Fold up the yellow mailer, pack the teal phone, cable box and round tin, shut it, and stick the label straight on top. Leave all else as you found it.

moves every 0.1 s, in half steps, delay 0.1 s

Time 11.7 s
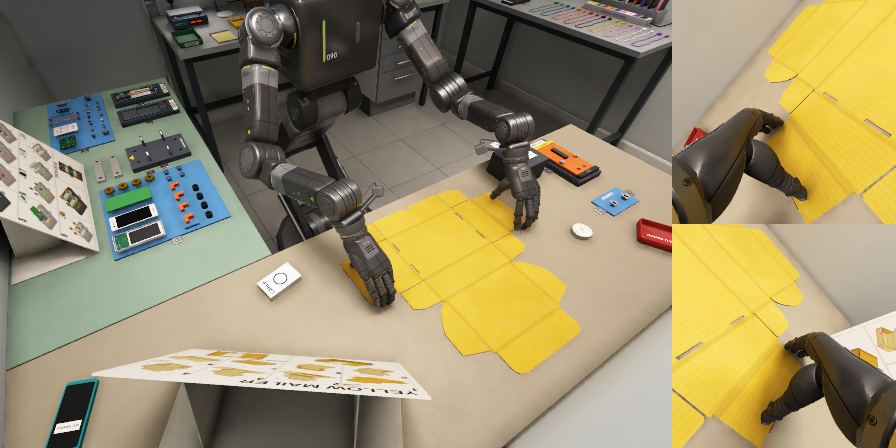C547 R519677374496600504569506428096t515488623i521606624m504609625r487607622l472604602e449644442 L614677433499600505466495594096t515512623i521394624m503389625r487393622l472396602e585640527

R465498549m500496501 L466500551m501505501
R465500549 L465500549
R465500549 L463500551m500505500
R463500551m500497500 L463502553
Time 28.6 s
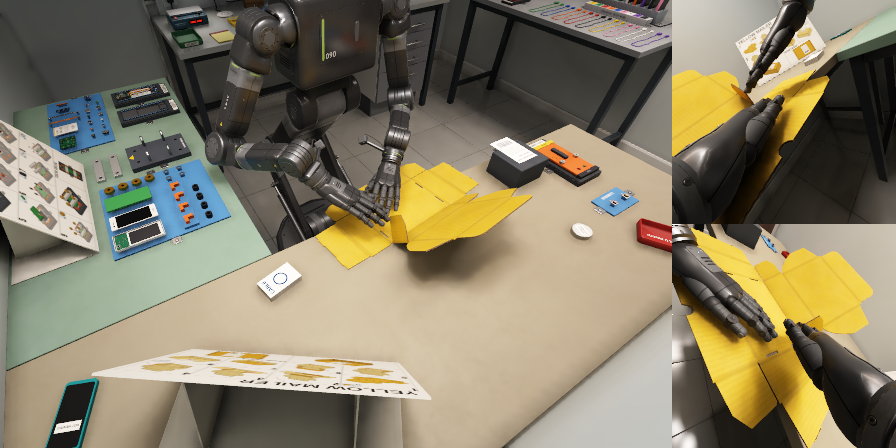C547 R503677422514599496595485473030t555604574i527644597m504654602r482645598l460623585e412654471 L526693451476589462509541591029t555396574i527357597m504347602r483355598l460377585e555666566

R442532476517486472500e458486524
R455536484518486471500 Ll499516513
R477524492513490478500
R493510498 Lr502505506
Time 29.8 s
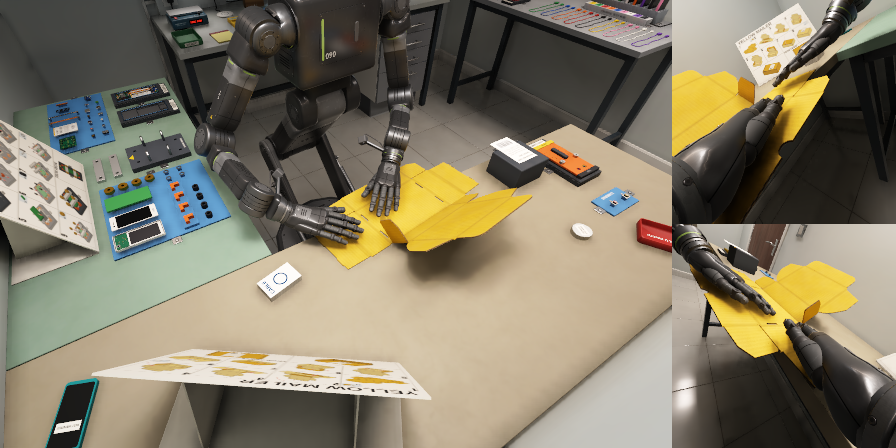C547 R492689418537592514592466479029t555604574i527644597m504654602r482645598l460623585e408654476 L526693451476589462509541591029t555396574i527357597m504347602r482355597l460377585e555666567

R502534499r500499501l500499501 L498524507
R501530504501502502500m500501499r499498502l499499501 L499522508516504508500r502505505l500516514
R500524510504506505500l498498503 L502524509516508508500
R498518517506510508500m499499501r498495505l497497504 L504526509515512506500l501516513
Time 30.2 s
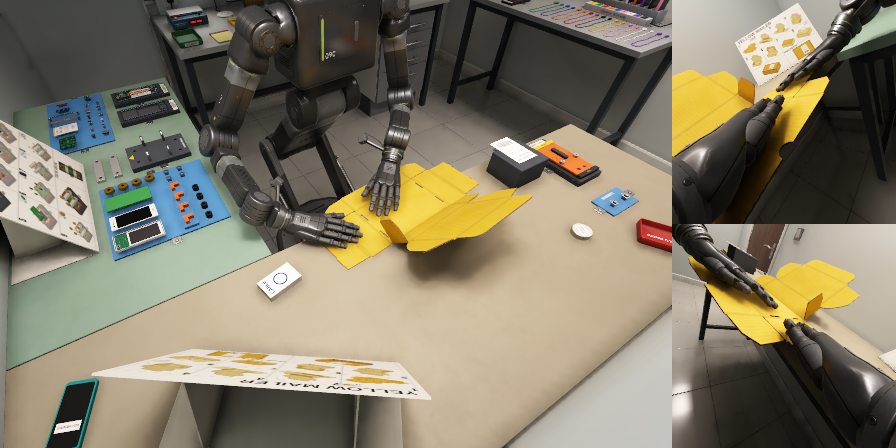C547 R492694418541590512590462478031t555604574i527644597m505656599r484649593l462627580e410656479 L526692451476590463509541591029t555396574i527357597m504347602r483356598l459378586e556666566

R496516521508512507500l498495507 L507528510515514506500
R494516525508512507500r498495506l498495507 L508528511515516506500l501515512
R491516527508512507500m500497504l499493509 L508528511516516505500
R491514524508512507500m501495505r500494508l500491511 L507528510516514505500l500514511
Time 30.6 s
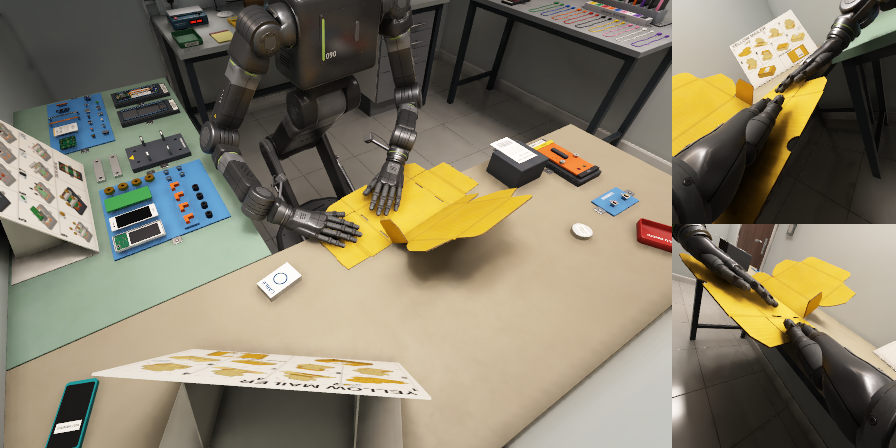C547 R492694422542590509588462470031t555604574i526644596m504657597r481650590l458629577e408656486 L528692452473590465518541590029t555396574i527357597m504347602r484357599l461379587e565663565

R492514523506510505500i501499500m501495506r501493509l501490512 L506528511516512505500r500503504l500513511
R495516516506506505500m501494506r501492509 L504528509
Rm500494506r501492510l502491511 Lr500502503
Rm500494506r501492510l502491511 Ll499513511
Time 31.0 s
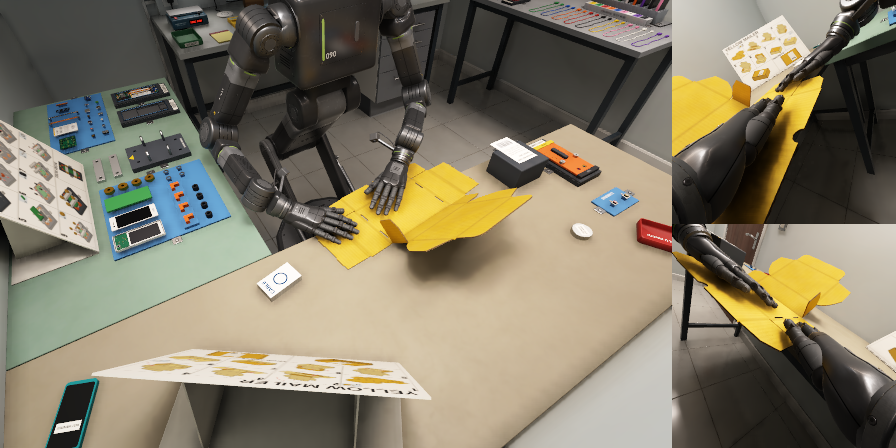C547 R491694424543590506586462465030t555604574i527643597m504655600r481648593l458627580e407656490 L529692452471590467523540589029t555396574i527357597m504347602r483356599l462378586e569662564

Ri499500500r501492510l503490512 Lr499502502l498512511
Rm500496505r502489512l503489512 Lr499501501
R496504505r502490511l503488513 Lr499502502l498512511
R496482501509500508500m500496505r501490511l503488513 L498524504r499502502
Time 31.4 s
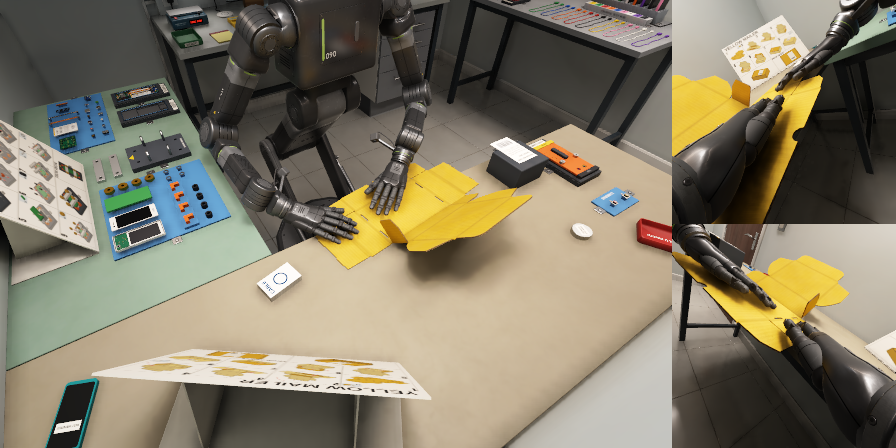C547 R491692424543590506586462465029t555604574i526643596m505652603r482646596l459624583e407656490 L529692452471590467523540589029t555396574i527357597m504347602r483355597l462377585e569662564

R500462483507508520500m500495505r501490510l503488512 L498520504l498512511
R508448461503516530500m500501499r501492507 L498514504r499503503
R517440442499522538500m500504496r500494505l501493506 L498508504l498512510
R522440436498526544500r499506494l499506494e539496413 L501506504514504505500r499503503
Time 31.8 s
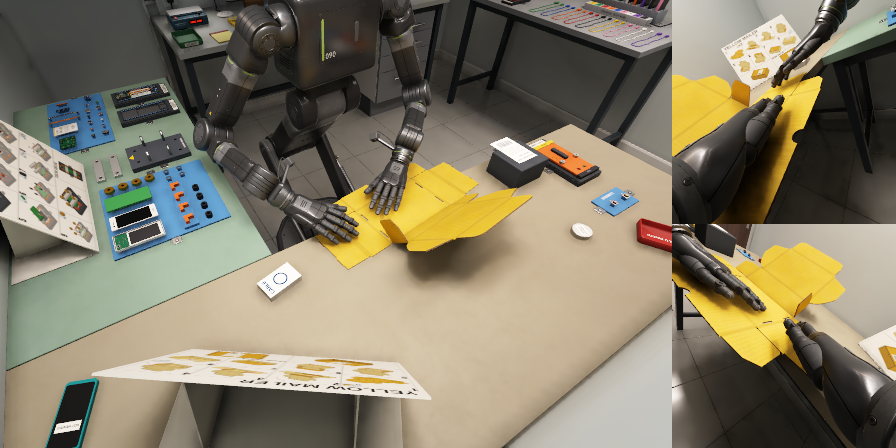C547 R492683417526596504587478457028t555604574i526643597m505651604r483635607l462612596e406654480 L529692453471590468523539589029t555396574i527357597m504347602r482356598l460379587e569662564

R526452438501528544500r499509492l498510491 L501508504
R531468444507528542500r499509491l498510490 Lr500501501
R528488454507524535500 Ll500508507
R521508469504516525500 Lr501500500l500507506
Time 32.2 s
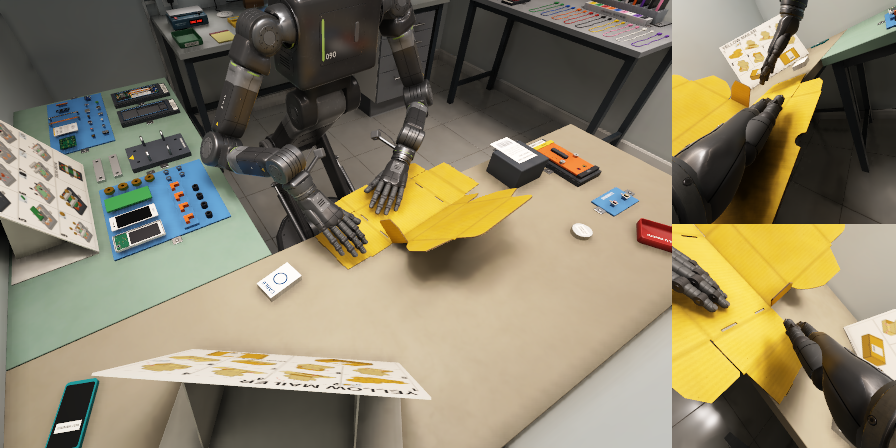C547 R495676406500600504581503442029t555604574i526643597m505653602r482644598l461622586e416653465 L529691452470590470524538590029t555396574i527357597m504347602r482357600l460380588e570661563

R512528486502508513500 L499514506r501499499
R503536498 Ll500506506
R494530509 Lr500499499l500506506
R488514517 Lr500499499l500506506
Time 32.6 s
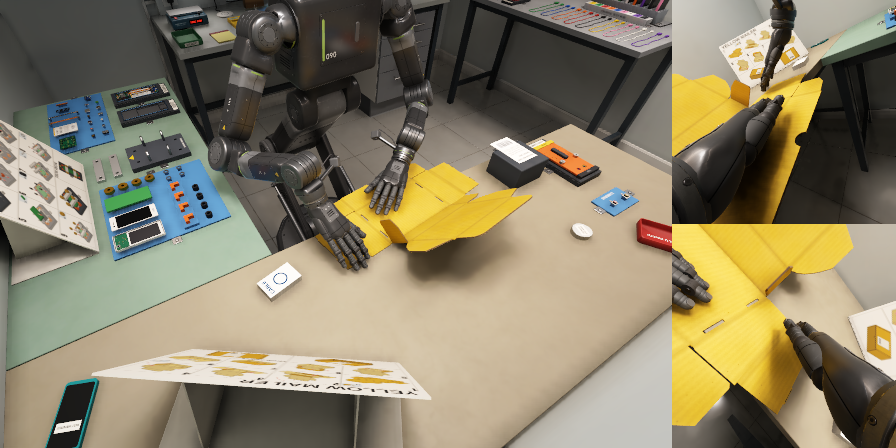C547 R497682404491599506577511437029t555604574i526643597m504654601r482645597l460623585e423653459 L529691453470591470524537590029t555396574i527357597m504347602r482356598l461379587e570661563

R483506518 Ll500506506
R485502514i501501500m500497504 Ll500506506
R486502511 Ll500506506
R484502512i500499501m500496505 Ll500506506
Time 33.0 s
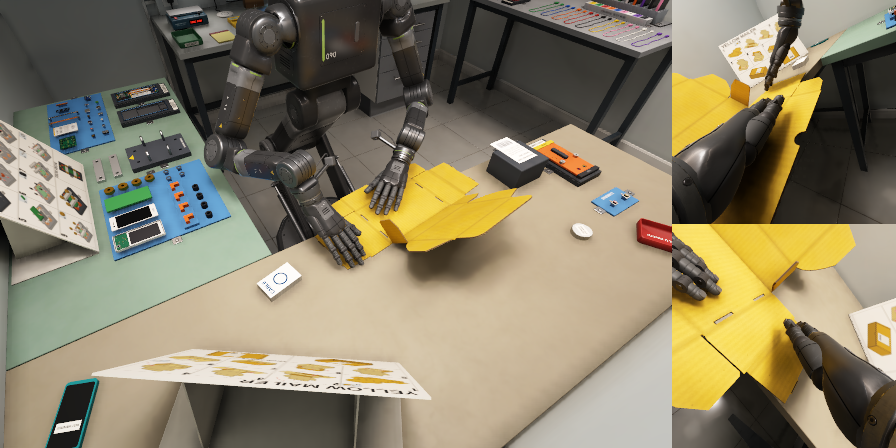C547 R493682407492600505577510437031t555604574i527645596m504656598r482645597l460623585e418653463 L529691453469591471524537590029t555396574i527357597m504347602r483355598l461378586e570661563

R482502513i500499501m501496504 Ll500506505
R484502515m501496505r500499501
R485502514m501495506 Ll499505505
R487502512m501494507 Ll498506506
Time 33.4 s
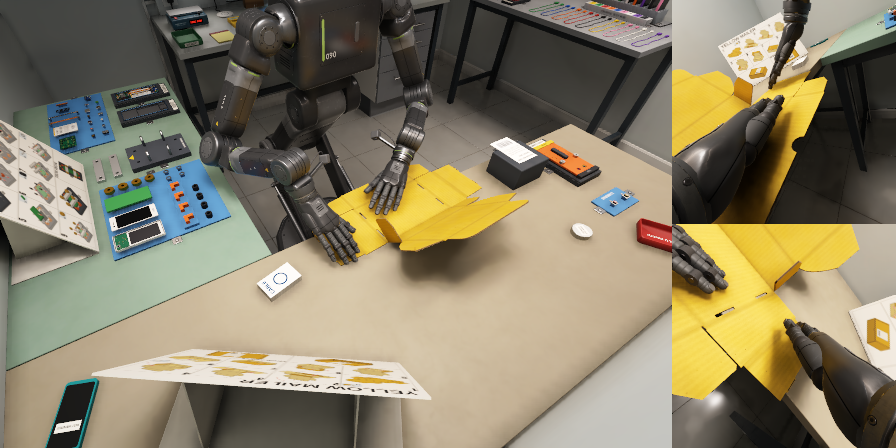C547 R490683409492600505577509437031t555604574i527644596m503656599r482645597l460623585e415653465 L529691453469591471524537590029t555396574i527357597m504347602r483355598l462378586e570661563

R492502509 Ll498506506
Rm502494507 Ll498505505
R502492499m502493507 L502494503l497504504
R506476495 L506472505
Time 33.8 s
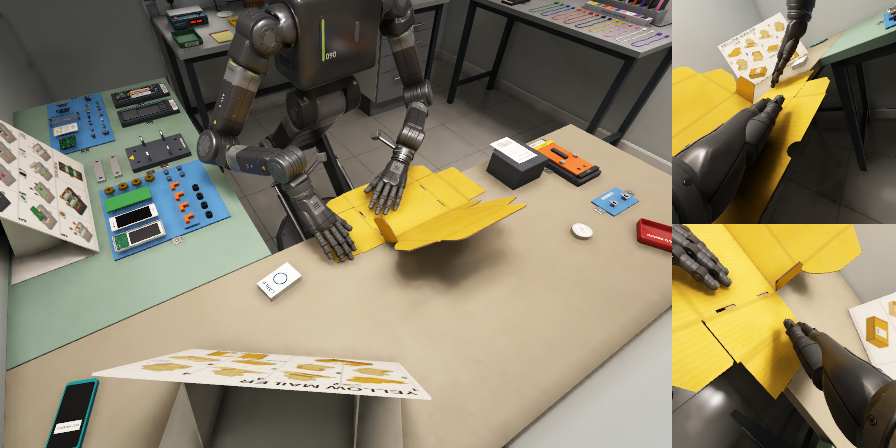C547 R488682410492600506577510437030t555604574i527644597m504654601r482645598l460623585e413653466 L529691453469591471524536590029t555396574i527357597m504347602r483355597l461379587e570661563

R505452504501498502500m502494506 L517448510508504494500
R500432517500496500500m501500500 L531432514510510483500l500499499
R488434537498484494500m500504497 L546424518512516473500l501496496
R475450554495470486500m499505496e447484530 L554424519516520468500l501496496
